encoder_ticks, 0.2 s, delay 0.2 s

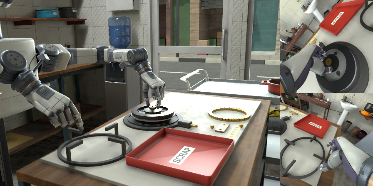R joints 99 52 -94 138 58 -68 101, 442 -76 134, -1 37 -93, 100 0 -1, 55, tips 15 -1 125, 15 94 125, 7 44 74, -10 40 66, -21 39 60. L joints 57 84 -56 114 81 -56 11, 504 374 83, 0 0 -100, -94 34 0, 26, tips 15 -19 125, 15 -75 126, 7 -44 75, -10 -41 66, -21 -39 59. Torso joints 645. Base. Camera 996 -660 406, -46 86 -23, 89 46 -3
3176,2637,976,3613,2708,1273,3199,55,15,-1,125,15,94,125,7,44,74,-10,40,66,-21,39,60,2694,3000,1414,3343,2964,1410,2174,26,15,-19,125,15,-75,126,7,-44,75,-10,-41,66,-21,-39,59,645,0,0,2048

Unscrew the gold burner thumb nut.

3176,2637,976,3612,2708,1274,3199,54,15,-1,125,15,94,126,7,44,74,-10,40,65,-21,39,60,2685,3000,1408,3343,2956,1423,2176,24,15,-22,125,15,-72,126,7,-44,75,-10,-41,65,-21,-39,59,645,0,0,2048
